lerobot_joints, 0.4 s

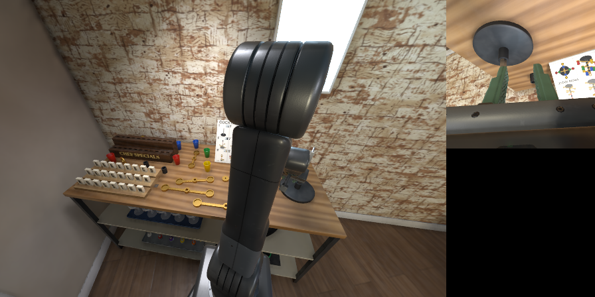R joints 20 14 115 -5 20 6, 430 -214 982, 47 -20 -86, 39 92 -1, 34. Torso joints 429. Base. Head 9 36. Camera -83 13 1487, 80 12 -58, 15 -99 0
{"j1.pos": 20.5, "j2.pos": 14.4, "j3.pos": 115.2, "j4.pos": -4.5, "j5.pos": 19.8, "j6.pos": 6.3, "grip.pos": 31, "t1.pos": 429.2, "forward.pos": 0.0, "left.pos": 0.0, "turn_left.pos": 0.0, "pan.pos": 8.5, "tilt.pos": 35.5}

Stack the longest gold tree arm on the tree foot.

{"j1.pos": 7.5, "j2.pos": 14.6, "j3.pos": 125.4, "j4.pos": -42.4, "j5.pos": 19.9, "j6.pos": 65.9, "grip.pos": 31, "t1.pos": 429.2, "forward.pos": 0.0, "left.pos": 0.0, "turn_left.pos": 0.0, "pan.pos": 8.5, "tilt.pos": 35.5}
